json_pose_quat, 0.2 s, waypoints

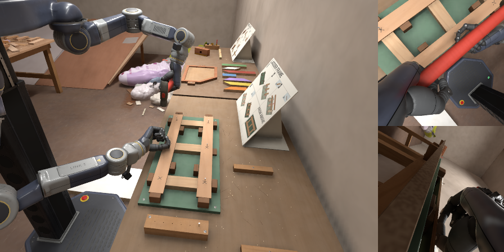R 479 63 53, 91 38 -16, -37 93 8, 0, tips 18 40 107, 20 50 108, 6 44 66, -10 42 59, -22 40 54. L 400 222 188, -80 -21 -56, -60 28 75, 0, tips 35 -65 102, 20 -42 64, 5 -40 64, -10 -37 60, -22 -34 57. Base. Camera 604 -616 573, -7 83 -55, 99 10 3
{"right": {"position": [0.479, 0.063, 0.053], "rotation": [0.630, -0.119, 0.752, 0.152], "gripper": 0.000, "thumb": [0.018, 0.040, 0.107], "index": [0.020, 0.050, 0.108], "middle": [0.006, 0.044, 0.066], "ring": [-0.010, 0.042, 0.059], "little": [-0.022, 0.040, 0.054]}, "left": {"position": [0.400, 0.222, 0.188], "rotation": [0.424, 0.565, -0.680, -0.196], "gripper": 0.000, "thumb": [0.035, -0.065, 0.102], "index": [0.020, -0.042, 0.064], "middle": [0.005, -0.040, 0.064], "ring": [-0.010, -0.037, 0.060], "little": [-0.022, -0.034, 0.057]}, "base": [0.000, 0.000, 0.000]}

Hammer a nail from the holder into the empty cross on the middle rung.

{"right": {"position": [0.479, 0.063, 0.049], "rotation": [0.629, -0.120, 0.753, 0.151], "thumb": [0.018, 0.043, 0.105], "index": [0.020, 0.047, 0.106]}, "left": {"position": [0.401, 0.221, 0.189], "rotation": [0.427, 0.562, -0.683, -0.189], "thumb": [0.034, -0.066, 0.101], "index": [0.020, -0.043, 0.060], "middle": [0.005, -0.041, 0.062], "ring": [-0.011, -0.044, 0.053], "little": [-0.023, -0.041, 0.048]}}
